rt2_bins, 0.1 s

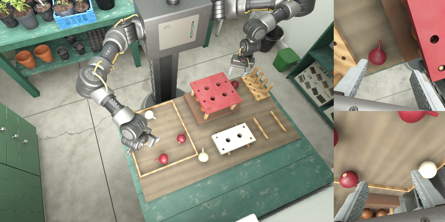R 533 -303 133, -32 39 -86, -78 -63 0, 68. L 369 269 174, 0 0 -100, -57 -82 0, 69. Base. Camera 910 -359 1068, -45 17 -88, 36 93 0

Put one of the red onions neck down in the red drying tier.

0 128 128 128 128 128 128 96 125 136 115 127 128 130 97 128 128 128
